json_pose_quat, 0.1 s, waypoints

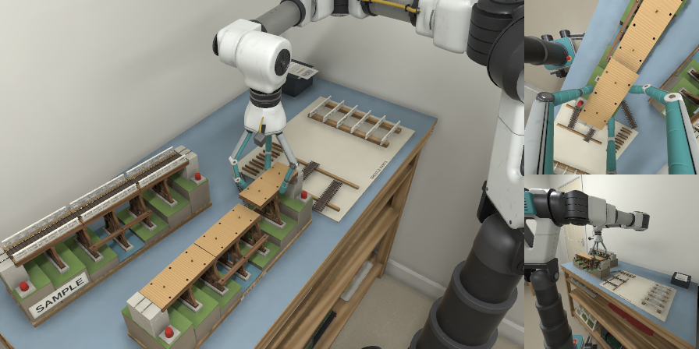R 427 -238 174, 0 0 -100, 74 -67 0, 75, tips 0 -46 200, 38 21 200, -37 20 199. Base. Camera 500 481 817, -7 -75 -66, -100 9 0
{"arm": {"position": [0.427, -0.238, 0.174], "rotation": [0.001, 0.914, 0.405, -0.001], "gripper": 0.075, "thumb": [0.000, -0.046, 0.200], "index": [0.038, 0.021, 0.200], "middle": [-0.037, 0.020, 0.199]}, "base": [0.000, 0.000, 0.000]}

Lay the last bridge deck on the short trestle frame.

{"arm": {"position": [0.427, -0.237, 0.172], "rotation": [-0.002, 0.916, 0.400, -0.002], "gripper": 0.060, "thumb": [0.000, -0.038, 0.199], "index": [0.035, 0.017, 0.199], "middle": [-0.034, 0.015, 0.199]}}
